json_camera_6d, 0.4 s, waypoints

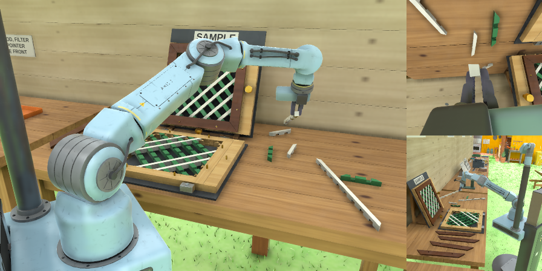R 317 -81 1101, 6 74 67, -99 -5 15, 11. Base. Camera 524, 0 -93 -37
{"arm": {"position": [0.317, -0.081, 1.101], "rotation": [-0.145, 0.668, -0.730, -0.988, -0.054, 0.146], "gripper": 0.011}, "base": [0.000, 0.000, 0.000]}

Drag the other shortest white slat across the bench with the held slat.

{"arm": {"position": [0.317, -0.056, 1.106], "rotation": [-0.144, 0.664, -0.733, -0.988, -0.055, 0.145], "gripper": 0.000}, "base": [0.000, 0.000, 0.000]}
